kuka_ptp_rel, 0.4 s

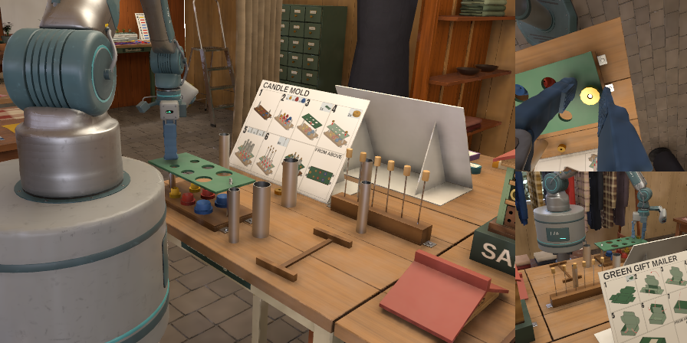R joints -66 48 98 0 34 74, 268 521 113, 0 -1 -100, 15 99 -1, 40. Torso joints 283. Base. Camera 60 -791 522, 31 89 -33, 95 -32 3

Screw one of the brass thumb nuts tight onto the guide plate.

PTP_REL {A1 -1.07, A2 -0.92, A3 2.06, A4 -0.17, A5 -1.17, A6 -45.51}
